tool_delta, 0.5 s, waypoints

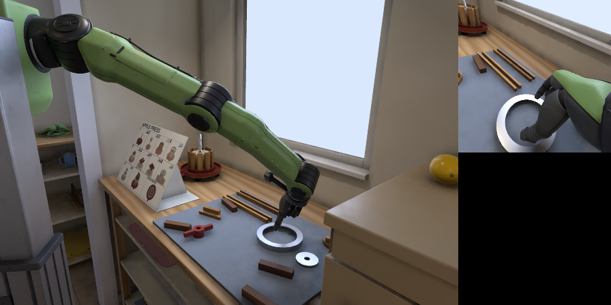R 155 449 805, -30 94 14, 45 1 89, 45, tips 15 6 125, 15 88 126, 6 44 74, -10 40 66. Camera 529, 0 28 96, 100 0 0

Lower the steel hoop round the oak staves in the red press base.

R490503532494500519499t500500500i500500500m500500500r500500500
